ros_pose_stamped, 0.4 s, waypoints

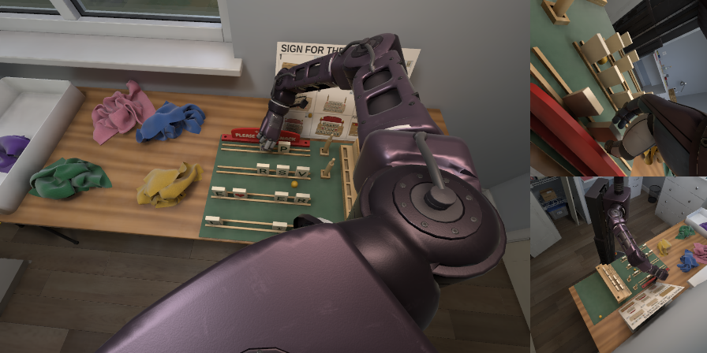R 457 -259 66, 28 26 -93, -78 62 -7, 26, tips 12 20 104, 20 58 105, 5 59 105, -8 34 55, -18 33 50. Base. Head -32 64. Camera 104 -36 657, 37 -23 -90, -53 -85 0
pose: {position: {x: 0.4569, y: -0.2595, z: 0.0658}, orientation: {x: -0.434, y: 0.880, z: 0.054, w: 0.185}}
gripper: {position: 0.0263}
thumb: {thumb_x: 0.0123, thumb_y: 0.0198, thumb_z: 0.1043}
index: {index_x: 0.0197, index_y: 0.0584, index_z: 0.1049}
middle: {middle_x: 0.0052, middle_y: 0.0590, middle_z: 0.1054}
ring: {ring_x: -0.0081, ring_y: 0.0341, ring_z: 0.0552}
little: {little_x: -0.0177, little_y: 0.0329, little_z: 0.0497}
base: {forward: 0.0000, left: 0.0000, turn_left: 0.000}
head: {pan: -0.558, tilt: 1.116}

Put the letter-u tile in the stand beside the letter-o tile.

pose: {position: {x: 0.4572, y: -0.2598, z: 0.0591}, orientation: {x: -0.434, y: 0.880, z: 0.054, w: 0.185}}
gripper: {position: 0.0265}
thumb: {thumb_x: 0.0123, thumb_y: 0.0188, thumb_z: 0.1048}
index: {index_x: 0.0191, index_y: 0.0580, index_z: 0.1051}
middle: {middle_x: 0.0052, middle_y: 0.0591, middle_z: 0.1054}
little: {little_x: -0.0172, little_y: 0.0329, little_z: 0.0492}
